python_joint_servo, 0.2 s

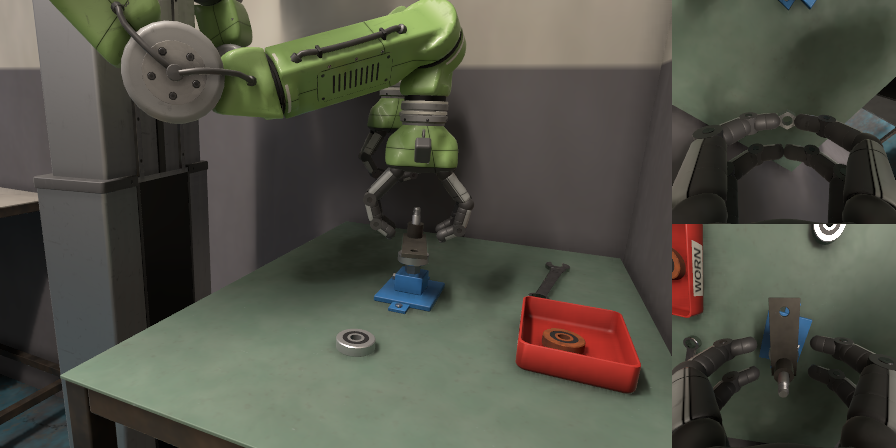R joints -34 -40 69 78 128 137 -24, 338 -28 93, 0 0 -100, -99 -10 0, 53, tips 19 -35 134, 18 35 134, -18 35 135, -18 -36 134. L joints 1 -68 72 105 54 -141 79, 273 204 131, 0 1 -100, -90 -44 0, 13, tips 18 17 131, 18 -12 131, -18 -7 130, -18 8 130. Torso joints 809. Base. Camera 373 -645 260, -22 94 -25, 97 24 3
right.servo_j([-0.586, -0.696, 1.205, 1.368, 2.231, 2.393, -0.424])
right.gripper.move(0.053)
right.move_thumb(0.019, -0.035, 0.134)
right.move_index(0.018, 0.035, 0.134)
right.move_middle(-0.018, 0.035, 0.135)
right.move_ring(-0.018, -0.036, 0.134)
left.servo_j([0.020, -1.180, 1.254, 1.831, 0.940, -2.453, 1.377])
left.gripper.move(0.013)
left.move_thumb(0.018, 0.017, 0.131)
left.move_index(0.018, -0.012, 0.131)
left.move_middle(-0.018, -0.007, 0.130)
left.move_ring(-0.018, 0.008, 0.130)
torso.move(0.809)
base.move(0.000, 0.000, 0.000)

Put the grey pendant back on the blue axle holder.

right.servo_j([-0.566, -0.794, 1.373, 1.366, 2.127, 2.533, -0.549])
right.gripper.move(0.054)
right.move_thumb(0.019, -0.035, 0.135)
left.servo_j([0.020, -1.181, 1.254, 1.832, 0.940, -2.452, 1.378])
left.gripper.move(0.000)
left.move_thumb(0.018, 0.015, 0.130)
left.move_index(0.018, -0.007, 0.129)
left.move_middle(-0.018, -0.007, 0.129)
left.move_ring(-0.018, 0.007, 0.130)
